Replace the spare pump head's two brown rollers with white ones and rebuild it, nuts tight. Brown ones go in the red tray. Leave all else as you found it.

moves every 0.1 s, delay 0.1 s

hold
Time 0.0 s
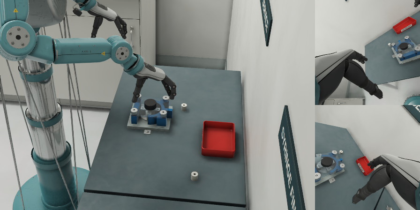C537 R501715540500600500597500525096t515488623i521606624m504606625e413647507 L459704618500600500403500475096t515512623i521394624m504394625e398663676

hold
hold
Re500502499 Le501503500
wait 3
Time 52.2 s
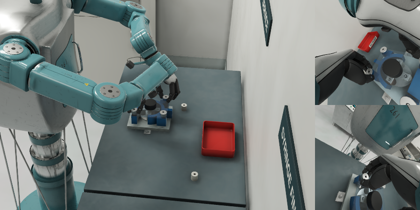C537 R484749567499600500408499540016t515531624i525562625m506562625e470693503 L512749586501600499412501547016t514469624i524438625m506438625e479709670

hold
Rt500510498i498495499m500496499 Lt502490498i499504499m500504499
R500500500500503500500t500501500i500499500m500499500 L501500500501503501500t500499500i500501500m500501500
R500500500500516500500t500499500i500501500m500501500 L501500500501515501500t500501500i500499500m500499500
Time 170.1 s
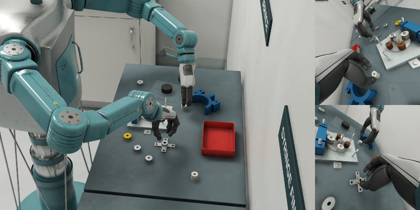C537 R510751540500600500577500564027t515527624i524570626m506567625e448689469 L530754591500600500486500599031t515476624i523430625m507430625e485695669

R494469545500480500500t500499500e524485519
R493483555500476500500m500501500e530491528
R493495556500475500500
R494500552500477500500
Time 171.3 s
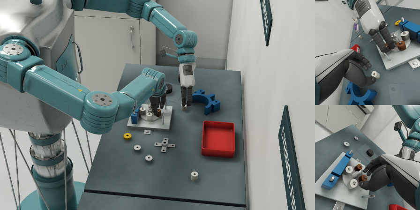C537 R505755576500600500531500595028t515525624i524569626m507567625e465692491 L530754590500600500486500599031t515476624i523430625m507430625e485695669

R502503499m500502501
Rm500502501
Rm499502500
R502500500500501501500t500501500i500497500m499499500
Rt500507500i500494500m499495500
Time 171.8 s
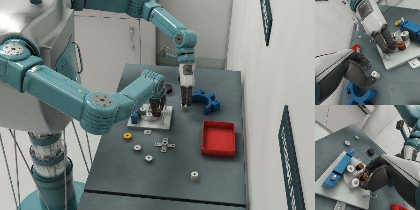C537 R505756576500600500531500595028t515525624i524569626m507568625e465693491 L530754591500600500486500599031t515476624i523430625m507430625e485695669

Rt500510500i500494500
Rt500504500i500494500m500495500
Rt500498500i500495500m500494500
Rt500503499i500498499m500498499
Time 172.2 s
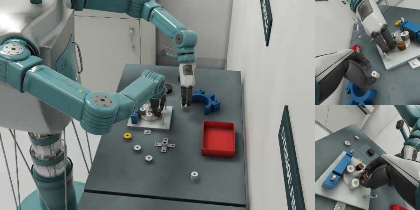C537 R505756576500600500531500595016t515531625i524562626m507563626e465693491 L530754591500600500486500599031t515476624i523430625m507430625e485695669

Rt501511497i499497498m499497498
Rt501514496i499497498m499497498
Rt501514496i499495498m499496498
Rt501513496i499494498m500495497
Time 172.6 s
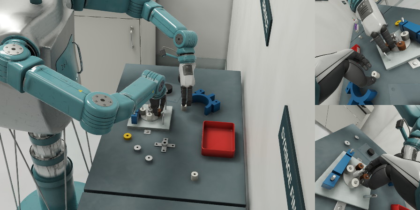C537 R505756576500600500532500595014t516533624i523561625m506562625e465693491 L530754591500600500486500599031t515476624i523430625m507430625e485695669

Rt501515495i499493498m500494497
hold
R501499500
R501494500
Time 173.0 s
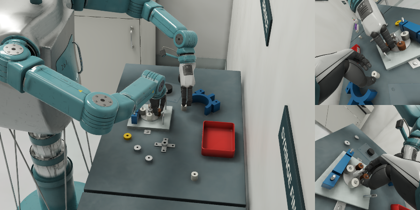C537 R505756576500600500532500595013t516533624i524560625m507561625e465693491 L530754591500600500486500599031t515476624i523430625m507430625e485695669

R501486500
R501471500
R501457500
R503457498500501500500
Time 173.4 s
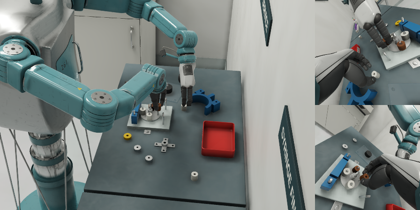C537 R505748576500600500532500595013t516533624i524561625m507562625e465690490 L530754591500600500486500599031t515476624i523430625m507430625e485695669

R505465495500503500500t500510497i499495498m500495498e500479496
R516479487500508500500t500509498m500496499
R528491477500513500500
R539499467500518500500t500509497i499496499
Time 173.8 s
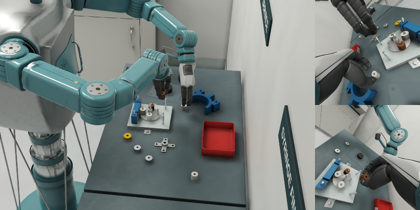C537 R510735572500600500540500592014t515533624i524560625m507562625e465682488 L530754591500600500486500599031t515476624i523430625m507430625e484695669

R545500462500522500500
R548500460500523500500
R549500459500523500500t501511497i499495499m499494498e502496502
R549501459499524500500t501512496i499494498m499493497e504495506
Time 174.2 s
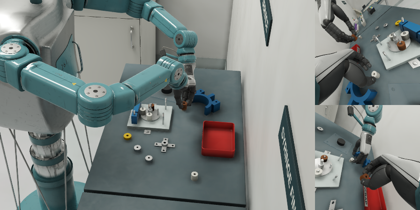C537 R530735556499600500566500575014t515533624i523561625m507562625e464682486 L530754591500600500486500599031t515476624i523430625m507430625e484695669

R549500459499524499500t501514496i499493498e507497510
R546503462500522499500e509500514
R541507466500519499500t501514496i499492498m500492497
R530519476499514500500
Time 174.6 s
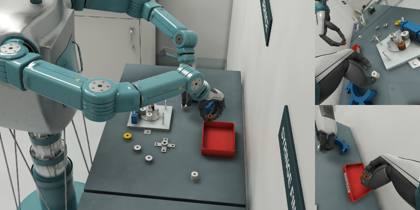C537 R550736539499600501587500549013t515534624i524561625m506562625e467681490 L530754591500600500486500599031t515476624i523430625m507430625e485695669

R517533487499508500500
R507534495499504499500
R502526498t502513496i499494498m500493497
R501514500t501510497i499496498m500495498
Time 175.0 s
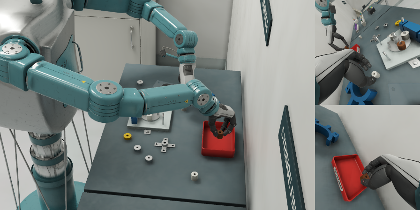C537 R556748534499600500592501539013t515533624i524560625m506562625e469687497 L530755591500600500486500599031t515476624i523430625m507430625e485695669

hold
hold
R500500500
hold
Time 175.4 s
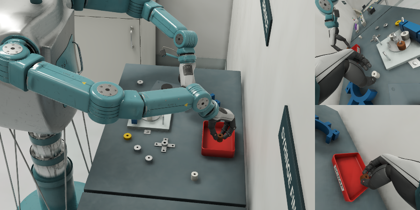C537 R557750534500600500592500539013t515533624i524560625m507562625e469689498 L530754591500600500486500599031t515476624i523430625m507430625e485695669

R500502500 L500503500
R500507500 L500509499
R500513500 L500514499
R499519500 L500515500
R499521501 L500513501
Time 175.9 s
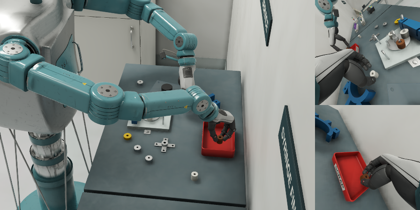C537 R557753534500600500592500539013t515533624i524560625m507562625e469690498 L530758590500600500486500599031t515476624i523430625m507430625e484697668

R500517500
R500512500 L500502500
hold
hold
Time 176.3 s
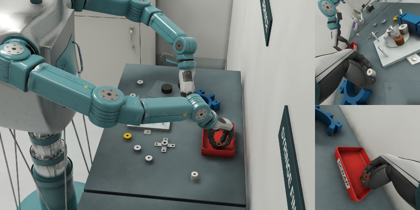C537 R556760534500600500592500539013t515533624i524560625m507562625e469694500 L530761590500600500486500599031t515476624i523430625m507430625e484699667

R500500500
hold
Rt501508498i499496499
Rt501504499i500498500m500498499
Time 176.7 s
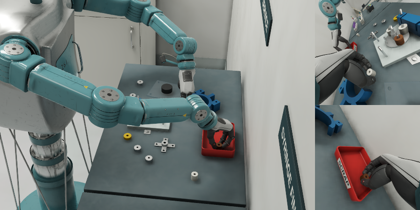C537 R556760534500600500592500539013t515533624i524560625m507562625e469695500 L530761590500600500486500599031t515476624i523430625m507430625e484699667

Rt500499500i500501500m500501500
hold
Rt500499500i500502500m500502500
Rt500498500i500502500m500502500
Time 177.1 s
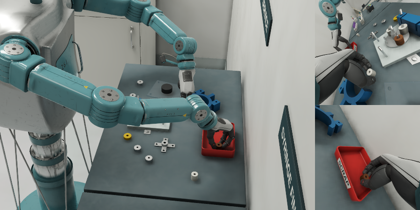C537 R556760534500600500592500539016t515531624i524562625m507563625e469695500 L530761590500600500486500599031t515476624i523430625m507430625e484699667

Rt500495500i500505500m500505500
Rt500494500i500505500
Rt500496500
hold
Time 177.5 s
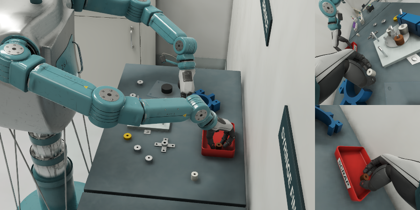C537 R556760534500600500592500539026t515526624i524567625m507568625e469695500 L530761590500600500486500599031t515476624i523430625m507430625e484699667

Ri500501500
hold
R500499500
R500492500
R500483500
R497468503e499479488
